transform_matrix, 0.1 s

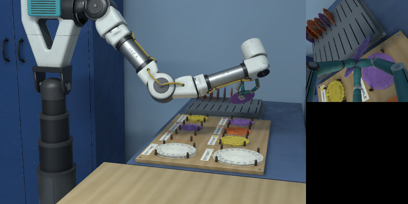R 295 -733 932, 73 16 -67, -59 -36 -72, 0, tips 0 -7 199, 4 3 199, -4 3 199. Base. Camera -1578 -878 1300, 94 27 -22, 28 -96 0
matrix: 0.352 -0.590 0.727 0.295 -0.921 -0.356 0.157 -0.733 0.166 -0.725 -0.668 0.932; gripper: 0.000; thumb: 0.000 -0.007 0.199; index: 0.004 0.003 0.199; middle: -0.004 0.003 0.199
base: 0.000 0.000 0.000

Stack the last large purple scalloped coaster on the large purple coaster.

matrix: 0.265 -0.640 0.721 0.263 -0.964 -0.190 0.186 -0.741 0.018 -0.745 -0.667 0.888; gripper: 0.014; thumb: 0.000 0.009 0.193; index: -0.013 -0.008 0.190; middle: 0.014 -0.010 0.190
